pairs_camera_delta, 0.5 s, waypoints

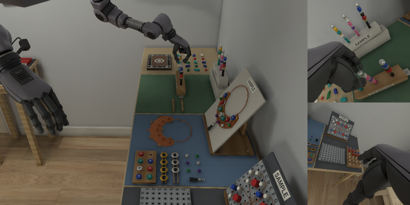R -270 35 684, 1 83 55, 87 26 -42, 96, tips 15 -12 123, 26 105 124, 5 106 125, -16 106 122, -40 102 103. L 143 -222 1453, 0 84 55, -100 3 -4, 21, tips 15 -29 124, 22 -65 125, 5 -65 125, -11 -40 66, -27 -37 59. Base. Camera 777, -1 -83 -55

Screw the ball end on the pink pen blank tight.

R: position x=+0 y=+0 z=+0 | L: position x=+2 y=+0 z=-1 rotation rx=-0.4 ry=-50.4 rz=-33.6 grip=-1 thumb thumb_x=+0 thumb_y=+0 thumb_z=+0 index index_x=+0 index_y=+0 index_z=+0 middle middle_x=+0 middle_y=+0 middle_z=+0 ring ring_x=+0 ring_y=+1 ring_z=+0 little little_x=+0 little_y=+0 little_z=+0
